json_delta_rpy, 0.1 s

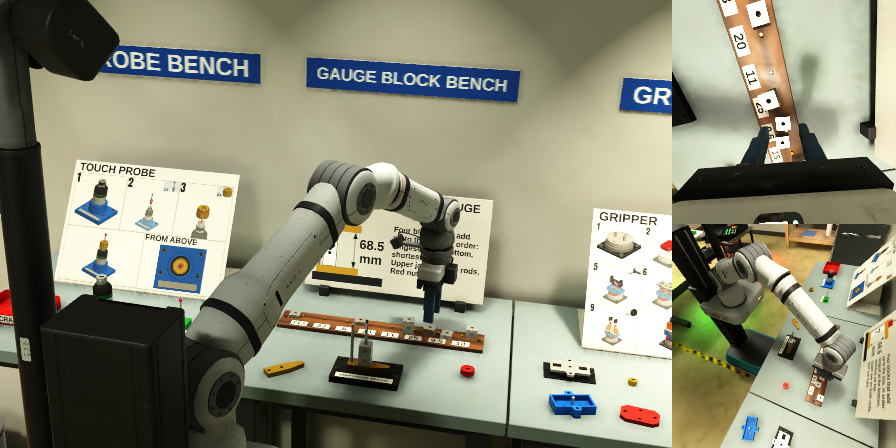R 714 -252 60, 0 0 -100, 99 -11 0, 42. Camera -891 -437 847, 91 23 -35, 25 -97 3

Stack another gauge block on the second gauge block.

{"arm": {"position": {"x": -0.4, "y": 0.0, "z": -1.7}}}
